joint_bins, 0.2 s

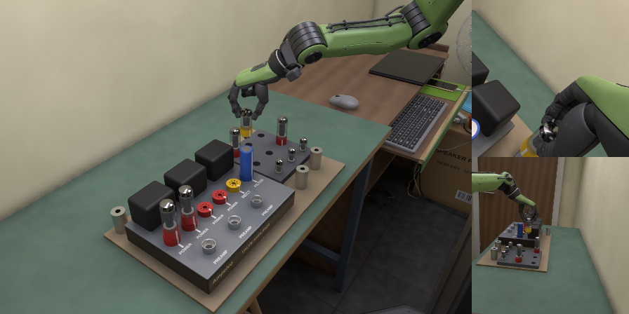R joints -12 33 109 -63 48, 436 -379 187, 9 -9 -99, 84 -52 12, 21, tips 15 28 124, 24 65 126, 6 64 125, -10 42 57. Torso joints 935. Base. Camera 635 435 653, -17 -80 -58, -98 21 -1

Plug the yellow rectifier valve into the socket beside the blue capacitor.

144 112 136 115 102 18 128 128 128 128 128 128 128 128 128 128 128 128 128 128 128 128
